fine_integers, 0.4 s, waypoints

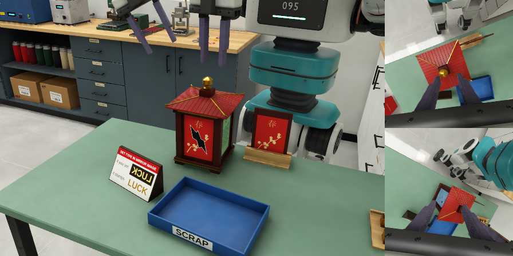R 405 -284 338, -19 42 -89, -46 76 46, 71. L 400 -103 320, 0 0 -100, 0 100 0, 46. Base. Camera 1132 348 555, -72 -51 -46, -58 81 1
40463,-28421,33760,7882,-28734,-7235,7102,39976,-10299,31967,16,-31410,-41,4569,0,0,0

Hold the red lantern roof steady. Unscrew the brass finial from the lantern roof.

41461,-26954,32504,-1137,-28308,-7895,6702,39964,-10284,31937,4,-31403,-30,4569,-19,-2,0
